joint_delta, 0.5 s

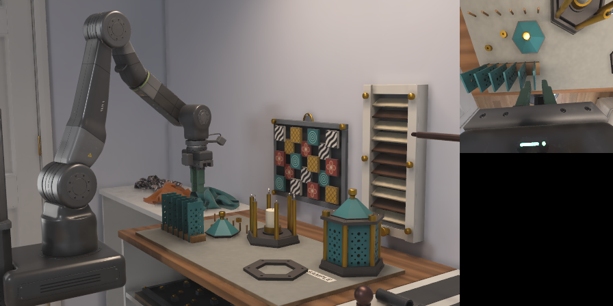R joints -14 26 99 0 55 11, 474 36 1000, 0 0 -100, 5 -100 0, 22. Torso joints 484. Base. Camera -364 -1486 1325, 53 84 -12, 85 -53 -1

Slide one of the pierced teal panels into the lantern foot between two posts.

R490509520503469530500 B500500500
